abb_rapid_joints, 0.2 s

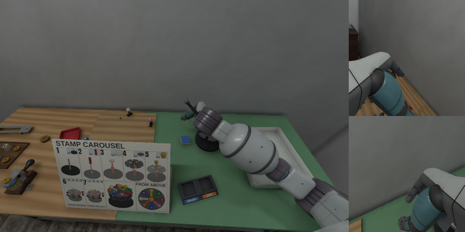R joints 37 40 -31 125 4 -82 112, 687 -204 150, 52 41 -75, 59 -81 -3, 23, tips 21 28 153, 22 88 155, 9 54 93. L joints 29 61 42 127 70 -94 82, 536 504 559, 54 -55 -64, -69 -72 5, 83, tips 21 14 152, 22 -126 154, 8 -54 93. Torso joints 505. Base. Head -13 45. Camera 178 -18 677, 69 -16 -71, -22 -97 0
T_ROB_R: MoveAbsJ [37.1,40.3,-31.2,125.3,3.9,-82.2,111.9], vmax, fine, tool0;
T_ROB_R: g_MoveTo 22.5;
T_ROB_R: Set_thumb [21.0,28.0,153.1];
T_ROB_R: Set_index [22.4,87.8,154.6];
T_ROB_R: Set_middle [8.9,54.0,92.5];
T_ROB_L: MoveAbsJ [29.5,61.5,41.7,127.4,69.7,-94.2,81.8], vmax, fine, tool0;
T_ROB_L: g_MoveTo 83.2;
T_ROB_L: Set_thumb [21.4,13.7,151.9];
T_ROB_L: Set_index [21.8,-125.5,154.1];
T_ROB_L: Set_middle [8.2,-54.2,93.5];
Set_torso [505.3];
Set_base [0.0,0.0,0.0];
Set_head [-12.9,45.0];

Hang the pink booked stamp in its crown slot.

T_ROB_R: MoveAbsJ [40.2,37.0,-34.6,121.4,4.8,-78.4,108.0], vmax, fine, tool0;
T_ROB_R: Set_thumb [21.2,27.2,152.9];
T_ROB_R: Set_index [22.2,88.6,154.5];
T_ROB_R: Set_middle [8.9,54.1,92.7];
T_ROB_L: MoveAbsJ [29.4,61.3,41.8,127.4,69.6,-94.1,81.7], vmax, fine, tool0;
T_ROB_L: g_MoveTo 83.7;
T_ROB_L: Set_thumb [21.3,13.5,151.9];
T_ROB_L: Set_index [21.6,-129.5,152.5];
T_ROB_L: Set_middle [8.2,-54.2,93.3];
Set_base [0.1,0.1,0.0];
